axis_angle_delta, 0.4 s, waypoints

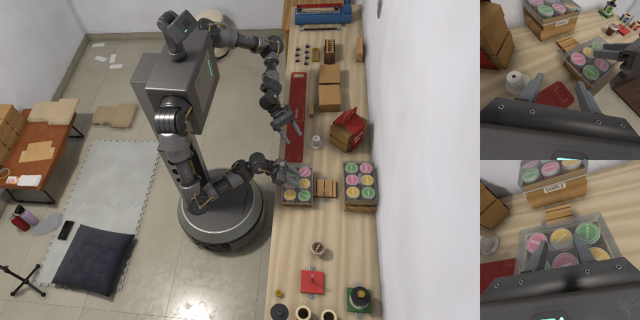R 537 -196 910, 79 9 -61, 10 -99 -1, 49. L 496 10 944, 61 -54 -57, -66 -75 0, 63. Camera 673 -1147 2461, -22 54 -81, 97 20 -13

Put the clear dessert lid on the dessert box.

right position: -0.2 0.2 -0.9; rotation: -0.61 -0.79 -0.01 2.1; gripper: 4.3
left position: 0.0 0.0 0.0
